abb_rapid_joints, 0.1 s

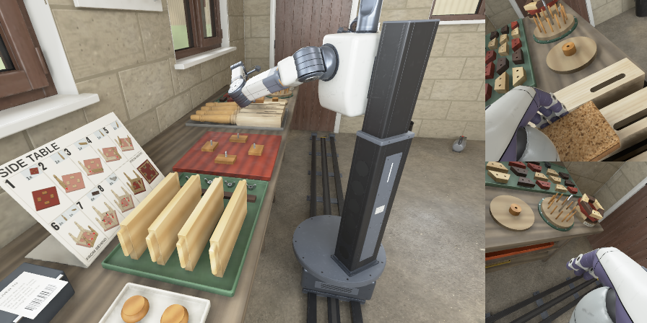R joints 58 60 -29 112 -118 97 -147, 540 -338 1063, 0 0 -100, 100 0 0, 96, tips 15 -12 123, 21 106 124, 4 106 125, -13 107 122, -28 104 102. L joints 61 25 -46 63 75 -69 -10, 688 125 879, -17 -22 -96, -79 61 0, 56, tips 15 -10 124, 21 -81 125, 4 -80 125, -12 -79 122, -28 -77 109. Torso joints 648. Base. Camera -704 811 1284, 81 -34 -47, -41 -91 -3
T_ROB_R: MoveAbsJ [58.5,59.7,-28.5,112.0,-117.6,96.8,-146.6], vmax, fine, tool0;
T_ROB_R: g_MoveTo 96.0;
T_ROB_R: Set_thumb [14.9,-12.0,123.1];
T_ROB_R: Set_index [21.1,105.6,124.2];
T_ROB_R: Set_middle [3.9,106.3,125.3];
T_ROB_R: Set_ring [-12.5,106.7,121.6];
T_ROB_R: Set_little [-28.1,104.4,102.2];
T_ROB_L: MoveAbsJ [61.1,25.0,-46.5,63.0,75.1,-69.0,-10.3], vmax, fine, tool0;
T_ROB_L: g_MoveTo 55.8;
T_ROB_L: Set_thumb [15.0,-9.9,124.5];
T_ROB_L: Set_index [21.0,-81.2,125.4];
T_ROB_L: Set_middle [4.4,-80.1,125.4];
T_ROB_L: Set_ring [-12.4,-78.6,121.6];
T_ROB_L: Set_little [-27.8,-77.0,108.9];
Set_torso [647.9];
Set_base [0.0,0.0,0.0];

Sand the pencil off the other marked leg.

T_ROB_R: MoveAbsJ [58.5,59.7,-28.5,112.1,-117.5,96.9,-146.5], vmax, fine, tool0;
T_ROB_L: MoveAbsJ [62.1,21.8,-47.1,57.7,73.8,-67.0,-12.3], vmax, fine, tool0;
T_ROB_L: g_MoveTo 40.7;
T_ROB_L: Set_thumb [15.5,-53.9,112.5];
T_ROB_L: Set_index [20.5,-57.9,121.3];
T_ROB_L: Set_middle [4.3,-67.9,123.1];
T_ROB_L: Set_ring [-12.1,-72.0,120.5];
T_ROB_L: Set_little [-27.4,-74.5,109.0];
